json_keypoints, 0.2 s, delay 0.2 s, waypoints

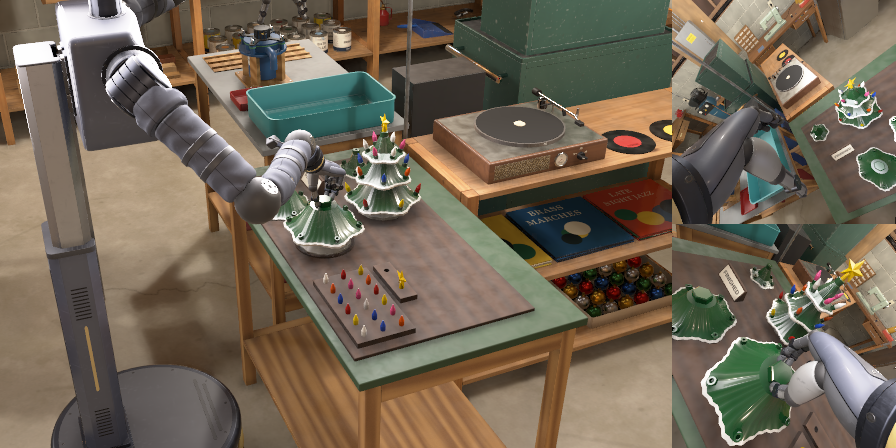R 509 -98 941, 1 0 -100, 84 54 0, 32, tips 16 23 124, 23 70 126, 7 70 125, -10 43 56, -22 42 51. L 521 241 1308, 0 0 -100, -100 0 0, 96, tips 15 12 123, 21 -106 124, 4 -106 125, -13 -107 122, -28 -104 102. Base. Camera -143 -1928 2037, 30 80 -52, 94 -35 -1
{"right": {"points": [507.9, -97.4, 1060.6, 487.0, -112.0, 940.4, 530.9, -83.7, 940.7], "thumb": [16.3, 22.8, 124.3], "index": [23.2, 70.1, 125.8], "middle": [6.6, 69.8, 125.2], "ring": [-10.0, 43.0, 56.2], "little": [-22.0, 42.2, 50.9]}, "left": {"points": [521.6, 240.9, 1427.8, 463.4, 240.9, 1307.9, 579.4, 240.9, 1307.7], "thumb": [15.1, 12.0, 123.1], "index": [21.1, -105.7, 124.2], "middle": [4.0, -106.2, 125.3], "ring": [-12.5, -106.9, 121.5], "little": [-28.1, -104.4, 102.2]}, "base": [0.0, 0.0, 0.000]}

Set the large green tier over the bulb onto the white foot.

{"right": {"points": [507.0, -97.0, 1058.9, 492.4, -107.4, 938.8, 523.9, -87.5, 939.1], "thumb": [18.9, 51.0, 115.2], "index": [21.4, 54.0, 121.5], "middle": [6.0, 56.4, 120.3], "ring": [-10.1, 43.3, 56.1], "little": [-21.6, 42.2, 50.8]}, "left": {"points": [520.8, 240.9, 1428.3, 462.7, 240.9, 1308.4, 578.7, 240.9, 1308.2]}}
